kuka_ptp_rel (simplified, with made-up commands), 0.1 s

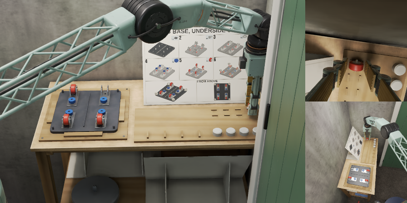R joints 58 72 41 0 67 31, 595 -921 44, 0 0 -100, -100 -1 0, 50. Torso joints 145. Base. Camera -916 -568 1145, 81 1 -58, 0 -100 -2

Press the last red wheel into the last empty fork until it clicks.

PTP_REL {A1 0.00, A2 0.03, A3 -0.05, A4 0.00, A5 0.03, A6 0.00}
